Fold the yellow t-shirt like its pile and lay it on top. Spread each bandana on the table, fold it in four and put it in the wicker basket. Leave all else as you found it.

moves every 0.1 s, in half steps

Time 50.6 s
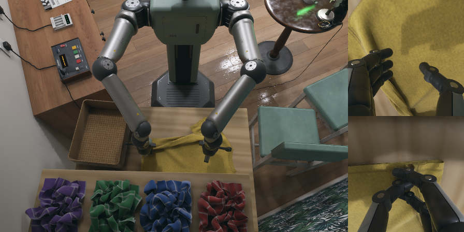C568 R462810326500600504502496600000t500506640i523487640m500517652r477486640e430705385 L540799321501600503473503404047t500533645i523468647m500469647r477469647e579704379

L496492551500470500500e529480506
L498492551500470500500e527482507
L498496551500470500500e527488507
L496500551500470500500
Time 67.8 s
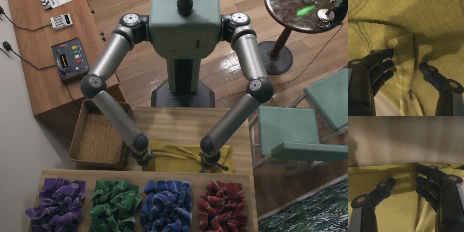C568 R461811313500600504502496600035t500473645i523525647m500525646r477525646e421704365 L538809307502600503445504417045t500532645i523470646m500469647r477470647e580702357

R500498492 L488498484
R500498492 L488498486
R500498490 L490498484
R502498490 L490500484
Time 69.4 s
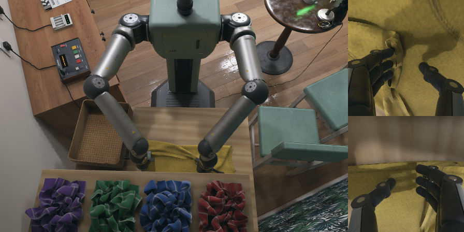C568 R461809308500600504502496600035t500473645i523525647m500525646r477525646e425704364 L532809298496600494445493417045t500532645i523470646m500469647r477470647e577704356

R500488504 L492496492486500510500
R500488504 L492494492486500510500
R500488504 L492496490486500510500
R500486506 L492496490486500508500
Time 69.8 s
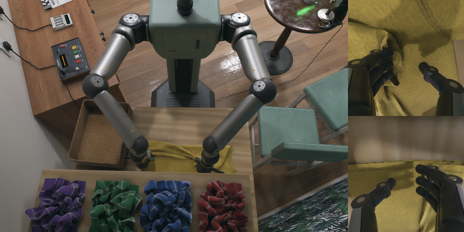C568 R461806309500600504502496600035t500473645i523525647m500525646r477525646e424703364 L530808295489598484446480418045t500532645i523470646m500469647r477470647e584704357

R500484510 L490496488488500508500
R500484514 L490496486490500508500
R500484518 L490496484490500506500
R502484524 L488496484488500506500
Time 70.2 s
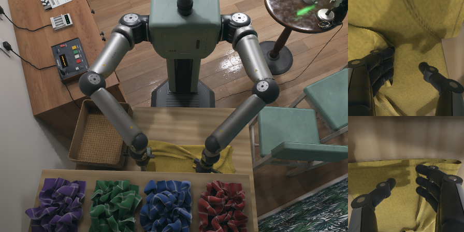C568 R461803312500600504502496600035t500473645i523525647m500525646r477525646e422700365 L527807292484596476447471420045t500532645i523470646m500469647r477470647e587705357

R500486528 L490496488488500506500
R501488532 L492496490490500506500
R503492534e486490508 L496494496492500506500
R503498538 L498490500
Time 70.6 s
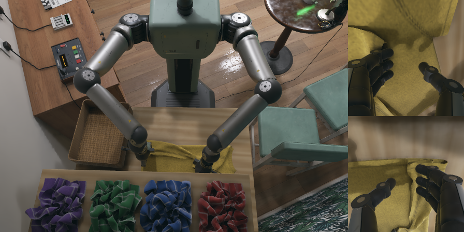C568 R462801319500600503502497600035t500473645i523525647m500525646r477525646e417698368 L526807290480593470449464422045t500532645i523470646m500469647r477470647e589706358

R505502544 L500480502498500502500
R505504550 L500470500
R507506552 L502466502
R507508550 L502466502
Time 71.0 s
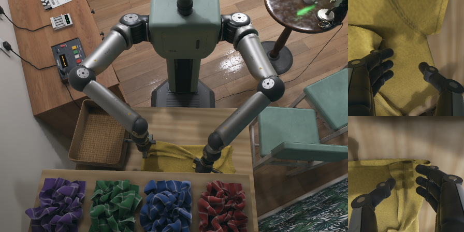C568 R463803329500600503502497600035t500473645i523525647m500525646r477525646e412698370 L526800289480593469449463422045t500532645i523470646m500469647r477470647e591703359

R507506542 L500474502
R505504530 L500480502
R502502516
hold
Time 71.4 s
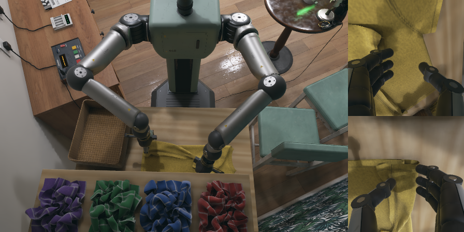C568 R463804334500600503502497600035t500473645i523525647m500525646r477525646e409699372 L526797289479593469449463422045t500532645i523470646m500469647r477470647e592701359

hold
hold
R502500500 L506498508502498500500
R502500498 L512498514504494498500
R502500494 L520500518506488496500
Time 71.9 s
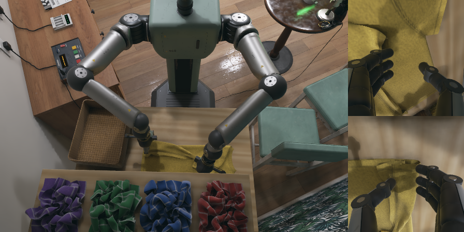C568 R464804333500600504502496600035t500473645i523525647m500525646r477525646e410699371 L528797291481594470451465420045t500532645i523470646m500469647r477470647e592700359

R502502492 L524502524510484494500
R504504492 L529504530514480494500
R504504490 L533504531516476492500
R504504490 L535508531518474492500
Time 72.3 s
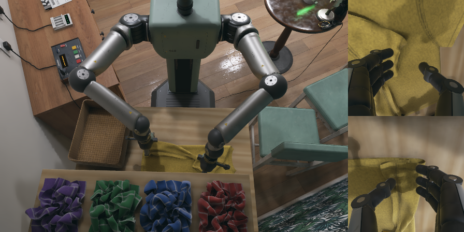C568 R464805331500600504502496600035t500473645i523525647m500525646r477525646e411700370 L534799297491597478464477410045t500532645i523470646m500469647r477470647e592700359

R502504490 L533510529518474492500
R502504492 L530512527518474492500
R502504494 L526512524516476492500
R502504494 L524514520512480494500
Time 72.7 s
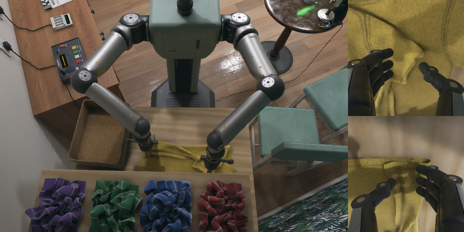C568 R465807329500600504502496600035t500473645i523525647m500525646r477525646e413701369 L541802303499599490481490402045t500532645i523470646m500469647r477470647e590701359

R502506494 L524518518508484498500
R504506496498500500500 L524524516508488500500
R504506496 L522526514508488502500
R502506498 L518524514508488500500
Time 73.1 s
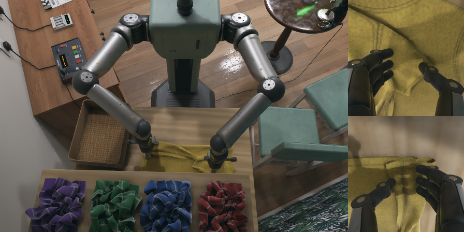C568 R465808327500600503502497600035t500473645i523525647m500525646r477525646e414702368 L545807305500600495490495401045t500532645i523470646m500469647r477470647e592705359

R500506498 L514518514506488500500
R500504500 L508512516504490500500
R502504502 L506506518504494500500
R502504502 L504502520
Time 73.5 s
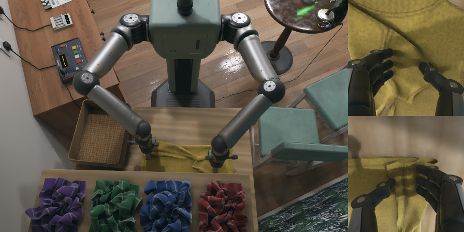C568 R465810327500600503502497600035t500473645i523525647m500525646r477525646e415703368 L548810309500600500497500400045t500532645i523470646m500469647r477470647e593707359

R500504502 L502500524
R500504502 L502500524
R500504502 L500500522
L500498522
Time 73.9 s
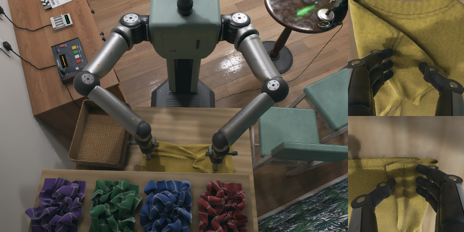C568 R465811327500600503502497600035t500473645i523525647m500525646r477525646e415704368 L548811313500600500497500400045t500532645i523470646m500469647r477470647e596707360

R500502502 L500498522
R500504502 L500498522
R500504502 L502500522
R500504502 L502500516
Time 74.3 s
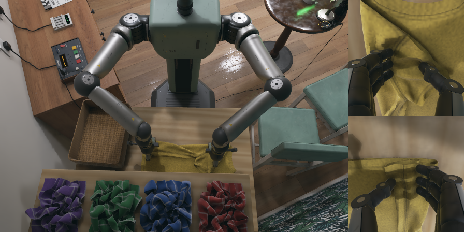C568 R465812327500600503502497600035t500473645i523525647m500525646r477525646e415704368 L548811317500600500497500400045t500532645i523470646m500469647r477470647e599707361

R500504502 L500502512502498500500
R500502502 L500502510
R500502502 L500502506502500500500
R500502502 L500502504
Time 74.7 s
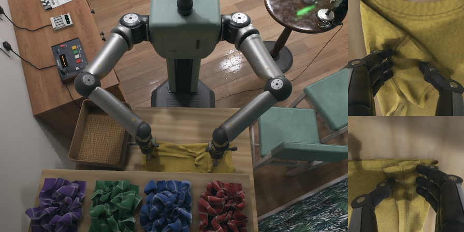C568 R465813327500600503502497600035t500473645i523525647m500525646r477525646e415705367 L548811319500600501498501400045t500533645i523470646m500469647r477470647e600707361

L500504504
hold
Lt500499500
hold
Lr500499500
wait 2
R500500502 Li500499501
R500502502
Re504500498
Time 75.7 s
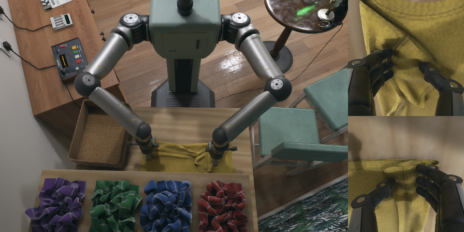C568 R465813327500600503502497600035t500473645i523525647m500525646r477525646e415705367 L548811319500600501498501400045t500533645i523470647m500470647r477470646e600707361

R500502502 Lt500498500i500499500
R500502504 L500502506
R500502508t500501500 L500502510
R500502512 L502502514
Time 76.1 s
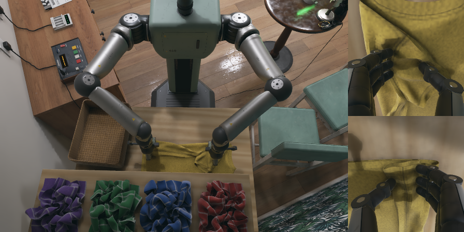C568 R465813327500600503502497600035t500473645i523525647m500525646r477525646e415705368 L548811320500600501498501400045t500532645i523470647m500470647r477470646e600707361

R500502518 L502502518m500500499r500498500
R500502524500500500500 L500502522
R500502528 L500502526
R501502530 L501502530502500500500m500499500
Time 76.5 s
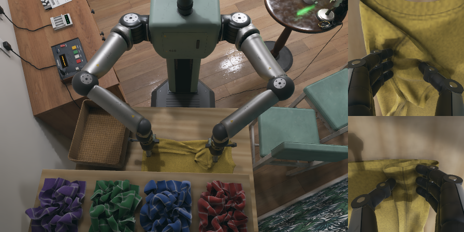C568 R466813332500600502503498600035t500473645i523525647m500525646r477525646e413705369 L548811324500600501498501400044t500532645i523470647m500470646r477469646e602707362

R501502534 L501502536
R501502538 L501502538t500500501m500499501
R501502540e488498506 L503502540i500498500
R501502534e494498504 L501502534m500500501
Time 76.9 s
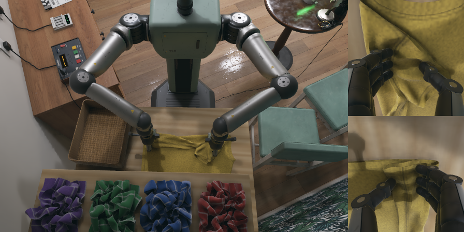C568 R466813340500600502502498600035t500473645i523525647m500525646r477525646e410704370 L549811332500600501498501400046t500533645i523469647m500469646r477469646e606707363

R500502526t500501501i500501500e496500502 L500502526t500499500r500499501
R500502516 Li500499500
L500504506
Rt500501500
Lt500499499i500501500
hold
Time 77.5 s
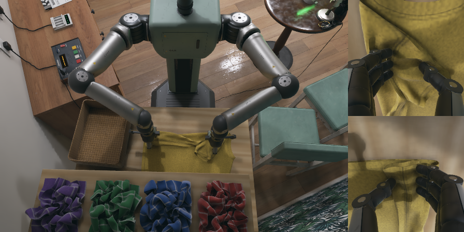C568 R466813342500600502502498600035t500473645i523526647m500525646r477525646e409704371 L549811334500600501498501400045t500532645i523469647m500470647r477469647e607707364

R500504510 L500502510
R500504518 L500502518
R498504526 L500502526t500499500
R499504534t500501499 L501502532r500499500
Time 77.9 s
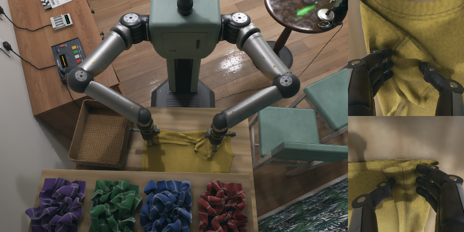C568 R466813345500600502503498600035t500473645i523526647m500525646r477525646e408704372 L549811338500600502498502400044t500532645i523469647m500470647r477469647e608707364

R501504538 L503502534
R501504538 L503502536m500499500e508498504
R501502538 L501502538r500499500e508498504
R501502540t500501500i500499500 L501502538e508500504
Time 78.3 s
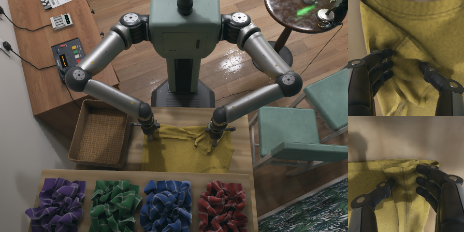C568 R466813353500600502503498600035t500473644i523526647m500525646r477525646e406704373 L549811345500600501498501400044t500532645i523469647m500470647r477470647e610707365

R501502540 L501502538
R499502538 L501502538r500499500
R499502538 L501500536
R501502538 L501500538
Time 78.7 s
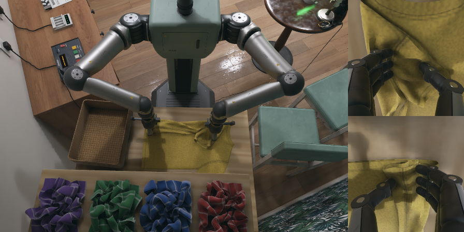C568 R466813360500600502502498600035t500473644i523525646m500525646r477525646e404705374 L549811352500600501498501400044t500532645i523470647m500470647r477470647e612707366

R501502538i500501500 L501502538
R501502538 L501500536
R501502538t500501501 L501500536t500499501
R501502536 L501502532
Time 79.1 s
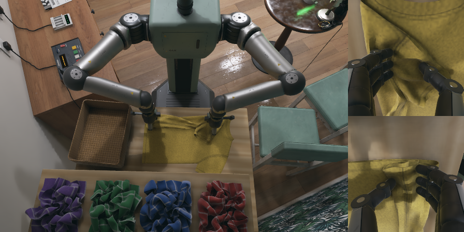C568 R466813368500600502502498600035t500473645i523525646m500525646r477525646e402705375 L549811360500600502498502400045t500532645i523470647m500470647r477470646e614708367

R500504528e498500500 L500500526
R500504520e504498498 L500500520t500499500
R500504514
Rt500502500 L500502504m500498500
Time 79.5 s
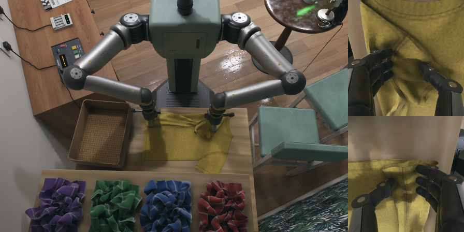C568 R467813371500600502503498600035t500472645i523525646m500525646r477525646e402705375 L549811363501600501498501400045t500532645i523469647m500469647r477469646e614708367

hold
hold
R498498504t500498500i500504500m500504500r500504500 L500494502m500499500
R498490504 L500488502m500501500
R500480502t500497499i500503500r500503500 L500478502t500499499r500501500
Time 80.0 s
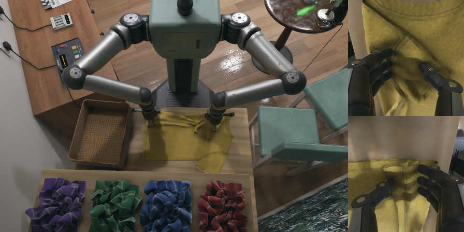C568 R466812371500600502502498600039t500471645i523528646m500528646r477528647e402704375 L549810363501600502498502400045t500532645i523469647m500469647r477469647e615707368

R500472502 L500472500
R500468500t500498500 L500468498
R500468496t500499500 L500470496t500501500e504476504
R500476494 L500478492500504502500
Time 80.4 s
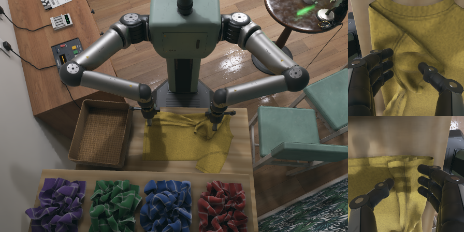C568 R466805370500600502502498600042t500469645i523529647m500529646r477529647e401700377 L549803362500600502497502400044t500531645i523469647m500469647r477470647e615703369

R500486490 L498484488500508500500
R500490478 L496488474498512500500
R497490466 L493492458498514500500
R497492456 L493494446500514500500
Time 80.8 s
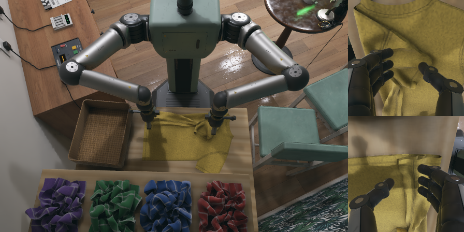C568 R466803364500600503503497600042t500469645i523529647m500529646r477529647e401699377 L548801355500600501488501401044t500532645i523469647m500469647r477470647e614701368

R497494450 L491494438500516500500
R495494446 L491494432498516500500
R495496444e514494492 L491496428498514500500e468492485
R495496444e518494490 L491496428498514500500
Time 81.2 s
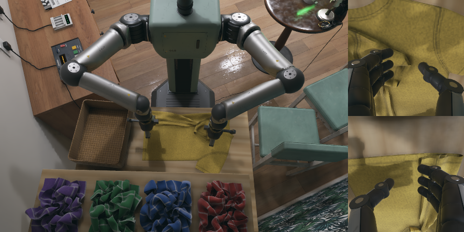C568 R465802352500600503502497600042t500469645i523529647m500529646r477529647e403698376 L546800339500600501476501403044t500532645i523469647m500469647r477470647e609700366

R495496448e516498490 L491496434498516500500
R497496452e514500490 L491498440498516500500
R497500456e514502490 L491500444500514500500
R497502460 L491502448500514500500
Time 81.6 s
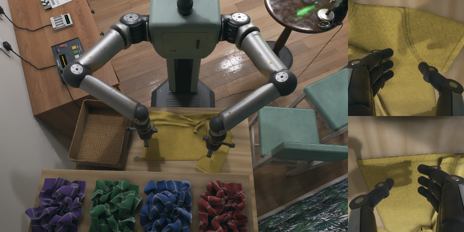C568 R464802342500600503502497600042t500469645i523529647m500529646r477529647e406697374 L544800327500600501466501406044t500532645i523469647m500469647r477470647e601699362

R497504462 L491504448500514500500
R495504460 L493506450500514500500
R495506460 L493508450500514500500
R497508462 L493510452500514500500
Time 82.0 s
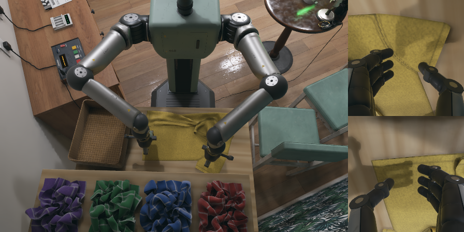C568 R463804332500600503502497600042t500469645i523529647m500529646r477529647e410699371 L542802314500600502455502411044t500532645i523469647m500469647r477470647e593701359

R497510464 L491510454500512498500
R497510470 L491508458500512498500
R498508476 L493508466500510500500
R498504482 L496506476498508500500
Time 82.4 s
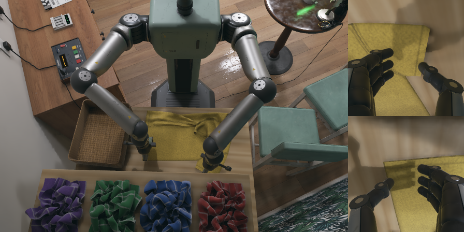C568 R462806325500600503502497600042t500469645i523529647m500529646r477529647e413700369 L540805305501600503448503415044t500532645i523469647m500469647r477470647e583703357

R500502488 L498504486
L500500494500502500500
hold
hold
hold
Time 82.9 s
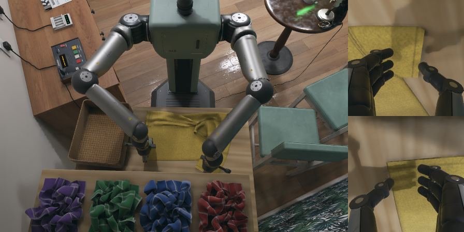C568 R462807324500600503502497600042t500469645i523529646m500529646r477529647e414701369 L540805303501600503446503416044t500532645i523469647m500469647r477470647e581704357

hold
hold
R500498500
hold
hold
R502498502
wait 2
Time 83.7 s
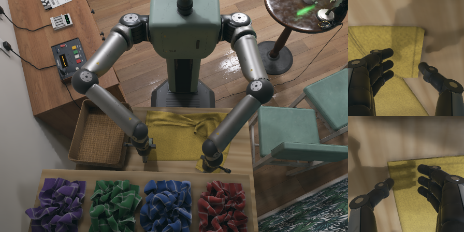C568 R462807324500600503502497600042t500469645i523529647m500529646r477529647e414701369 L540805303501600502446503416044t500532645i523469647m500469647r477470647e581704357

R500502502 L502504504
R500508502 L502508504
R502512504 L502512504
R502512504 L502512504
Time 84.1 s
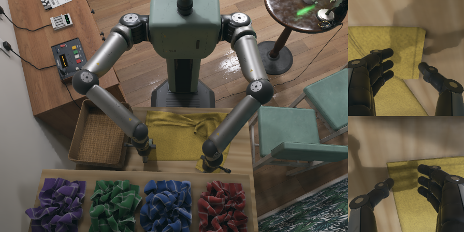C568 R462808324500600503502497600042t500469645i523529647m500529646r477529647e414702368 L540807303501600502446503416044t500532645i523469647m500469647r477470647e581705357

R500514504 L504514506
R500514504 L504514506
R502514504 L502514504
R502512504 L502514504
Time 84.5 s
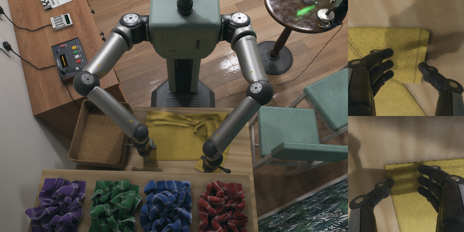C568 R463812324500600503502497600042t500469645i523529647m500529646r477529647e414704368 L541810304501600503446503416044t500532645i523469647m500469647r477470647e581707356

R500510504 L502512504
R500508502 L504508504
hold
R502500502 L502504504
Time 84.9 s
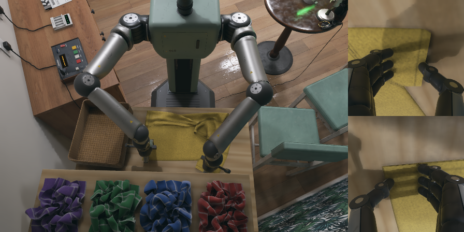C568 R463814324500600503502497600042t500470645i523529646m500529646r477529646e415705368 L541812304501600502446502416044t500532645i523470647m500469647r477470647e582708356

hold
hold
R500500504t500501500i500499500m500499500r500499500 L504504504t500499501i500502500m500502500r500502500
Rt500505500i500495500m500496500r500495500 L504504506t500496500i500505500m500505500r500505500
R502500506 L504504508
